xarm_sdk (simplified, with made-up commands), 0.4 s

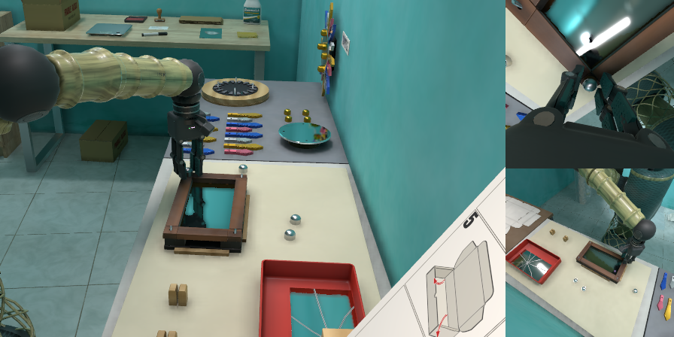R 701 117 79, 0 1 -100, -84 -54 -1, 31. Base. Camera 866 -1093 694, 0 89 -45, 100 2 3
arm.set_servo_cartesian([700.6, 117.3, 78.5, -179.6, 0.1, -57.4])
arm.set_gripper_position(238)
base.move(0.0, 0.0, 0.0)

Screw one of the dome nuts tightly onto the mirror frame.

arm.set_servo_cartesian([699.8, 117.8, 78.9, -179.8, 0.2, -84.3])
arm.set_gripper_position(81)
